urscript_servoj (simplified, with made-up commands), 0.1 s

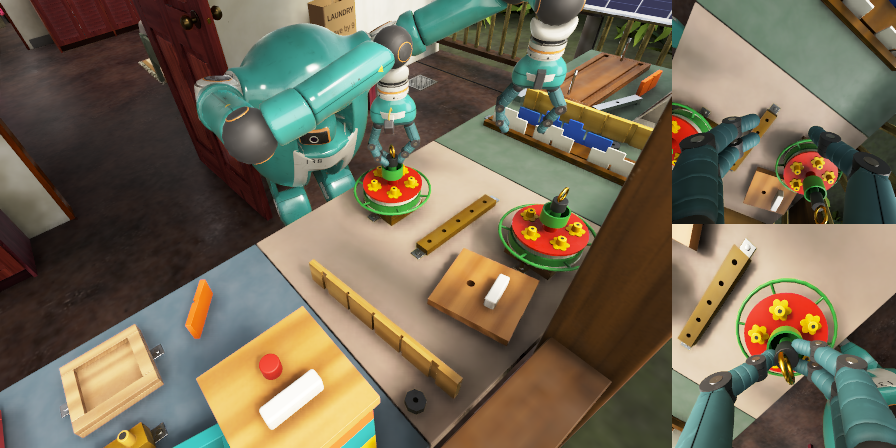R joints 126 33 -63 102 103 -102 -136, 394 53 144, 3 0 -100, -58 -81 -1, 13, tips 0 -15 144, 12 16 146, -12 14 146. L joints 144 82 -100 94 -64 97 83, 506 300 192, -3 1 -100, 72 70 -2, 53, tips 0 36 145, 12 -35 147, -12 -35 147. Torso joints 376. Base. Camera 996 -331 654, -67 25 -70, 44 89 -10
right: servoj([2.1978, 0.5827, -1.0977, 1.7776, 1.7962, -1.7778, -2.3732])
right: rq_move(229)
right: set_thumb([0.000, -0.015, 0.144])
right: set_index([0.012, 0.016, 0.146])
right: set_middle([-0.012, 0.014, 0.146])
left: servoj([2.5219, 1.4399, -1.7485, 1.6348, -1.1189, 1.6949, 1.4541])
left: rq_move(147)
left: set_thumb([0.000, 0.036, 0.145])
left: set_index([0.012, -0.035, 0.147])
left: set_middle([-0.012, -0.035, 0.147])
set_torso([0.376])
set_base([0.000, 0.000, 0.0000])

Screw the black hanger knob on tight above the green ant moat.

right: servoj([2.2249, 0.5997, -1.1405, 1.7802, 1.8186, -1.7420, -1.9214])
right: rq_move(255)
right: set_thumb([0.000, 0.014, 0.128])
right: set_index([0.012, -0.008, 0.135])
right: set_middle([-0.012, -0.010, 0.135])
left: servoj([2.5197, 1.4391, -1.7494, 1.6352, -1.1192, 1.6929, 1.4541])
left: rq_move(146)
set_base([0.000, 0.000, -0.0001])
